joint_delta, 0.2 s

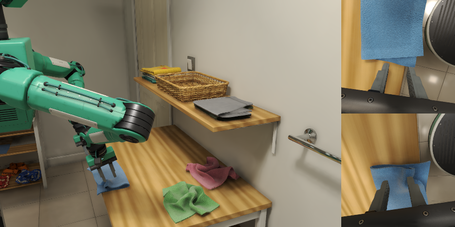R joints 72 27 -121 124 35 -69 23, 378 -68 62, 25 10 -96, -97 -1 -26, 34. L joints 68 50 -123 132 26 -63 13, 346 189 57, 24 -11 -96, -97 0 -25, 34. Torso joints 719. Base. Camera 228 -1192 679, 34 89 -30, 93 -37 -2

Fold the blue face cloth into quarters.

R470511482543375461548507 L458532495530366499532507 B500500500
